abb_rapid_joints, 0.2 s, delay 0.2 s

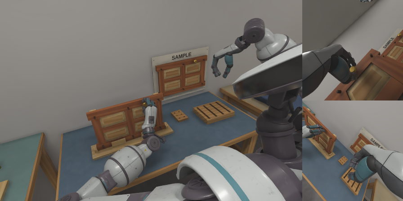R joints 96 58 -30 121 78 -102 32, 625 -283 1236, 0 0 -100, 95 31 -1, 20, tips 21 38 154, 34 78 155, 9 78 155. L joints 77 51 -74 116 -75 -58 96, 779 121 1077, 100 -1 0, 1 35 -94, 23, tips 23 -35 153, 33 -79 154, 9 -78 153. Torso joints 431. Base. Camera -65 369 1610, 82 -28 -50, -37 -93 -9
T_ROB_R: MoveAbsJ [96.2,58.0,-29.9,120.6,77.7,-101.7,31.7], vmax, fine, tool0;
T_ROB_R: g_MoveTo 20.0;
T_ROB_R: Set_thumb [21.4,37.7,153.8];
T_ROB_R: Set_index [33.9,78.2,154.8];
T_ROB_R: Set_middle [9.0,78.2,154.5];
T_ROB_L: MoveAbsJ [76.6,50.6,-73.5,116.1,-74.7,-58.4,95.7], vmax, fine, tool0;
T_ROB_L: g_MoveTo 22.5;
T_ROB_L: Set_thumb [22.8,-35.4,152.7];
T_ROB_L: Set_index [33.5,-79.0,154.5];
T_ROB_L: Set_middle [9.0,-77.7,153.3];
Set_torso [430.6];
Set_base [0.0,0.0,0.0];

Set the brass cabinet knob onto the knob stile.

T_ROB_R: MoveAbsJ [96.5,58.0,-29.9,120.5,77.8,-101.8,31.7], vmax, fine, tool0;
T_ROB_R: g_MoveTo 20.1;
T_ROB_R: Set_thumb [21.6,37.9,153.7];
T_ROB_R: Set_index [33.8,78.0,154.8];
T_ROB_R: Set_middle [9.0,77.9,154.5];
T_ROB_L: MoveAbsJ [92.2,59.7,-83.0,120.8,-56.6,-33.1,57.5], vmax, fine, tool0;
T_ROB_L: g_MoveTo 7.8;
T_ROB_L: Set_thumb [22.9,-48.3,149.7];
T_ROB_L: Set_index [32.1,-70.0,151.9];
T_ROB_L: Set_middle [8.8,-74.5,152.7];
Set_torso [429.2];
